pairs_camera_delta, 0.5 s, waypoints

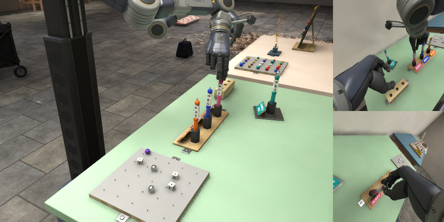R 184 -121 954, 0 89 46, -15 45 -88, 6, tips 14 35 125, 25 57 126, 6 56 125, -10 42 59, -22 41 54. L 241 -277 1132, -21 97 11, -63 -22 74, 18, tips 15 -23 124, 15 -71 126, 6 -43 74, -10 -40 66, -21 -39 59. Base. Camera 487, 0 -88 -47

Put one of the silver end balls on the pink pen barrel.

R: position x=+0 y=+1 z=+2 rotation rx=+0.2 ry=-12.4 rz=-6.0 grip=+4 thumb thumb_x=+0 thumb_y=-3 thumb_z=+0 index index_x=+0 index_y=+2 index_z=+0 middle middle_x=+0 middle_y=+2 middle_z=+0 ring ring_x=+0 ring_y=+0 ring_z=+0 little little_x=+0 little_y=+0 little_z=+0 | L: position x=+0 y=+0 z=+0 grip=-1 thumb thumb_x=+0 thumb_y=+0 thumb_z=+0 index index_x=+0 index_y=+1 index_z=-1 middle middle_x=+0 middle_y=+0 middle_z=+0 ring ring_x=+0 ring_y=+0 ring_z=+0 little little_x=+0 little_y=+0 little_z=+0 | base forward=+0 left=+0 turn_left=+0.0
